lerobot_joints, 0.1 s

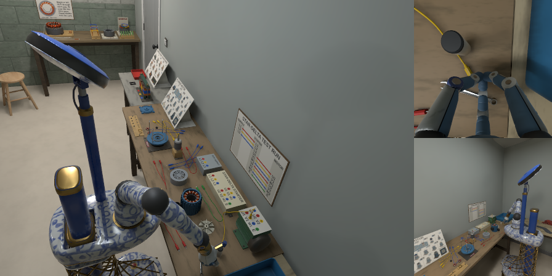R joints 81 47 36 119 -44 12 106, 396 -303 35, 34 0 -94, -47 -87 -17, 0, tips 0 -7 147, 6 4 147, -7 4 147. Torso joints 584. Base. Camera -32 -887 1302, 37 72 -59, 92 -38 11
{"j1.pos": 80.7, "j2.pos": 46.6, "j3.pos": 35.9, "j4.pos": 119.1, "j5.pos": -44.2, "j6.pos": 12.3, "j7.pos": 105.7, "grip.pos": 0, "thumb_x.pos": 0.0, "thumb_y.pos": -7.2, "thumb_z.pos": 146.8, "index_x.pos": 6.2, "index_y.pos": 3.9, "index_z.pos": 147.1, "middle_x.pos": -6.8, "middle_y.pos": 4.0, "middle_z.pos": 146.8, "t1.pos": 584.3, "forward.pos": 0.0, "left.pos": 0.0, "turn_left.pos": 0.0}

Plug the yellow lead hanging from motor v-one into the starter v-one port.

{"j1.pos": 77.1, "j2.pos": 48.1, "j3.pos": 32.4, "j4.pos": 118.0, "j5.pos": -44.9, "j6.pos": 10.1, "j7.pos": 106.8, "grip.pos": 0, "thumb_x.pos": 0.0, "thumb_y.pos": -3.2, "thumb_z.pos": 145.0, "index_x.pos": 1.2, "index_y.pos": 0.6, "index_z.pos": 144.5, "middle_x.pos": -1.5, "middle_y.pos": 1.3, "middle_z.pos": 144.2, "t1.pos": 584.4, "forward.pos": 0.0, "left.pos": 0.0, "turn_left.pos": 0.0}
